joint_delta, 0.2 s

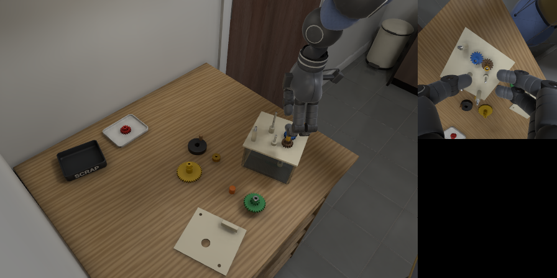R joints 135 38 -117 130 -70 28 46, 569 -158 191, 0 1 -100, -69 72 0, 41, tips 0 -38 164, 15 25 160, -15 25 160. Torso joints 592. Base. Camera 386 428 754, 41 -53 -74, -77 -63 3

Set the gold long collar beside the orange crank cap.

R500500500500500500501488t500509495i500497500m500496500 B500500500
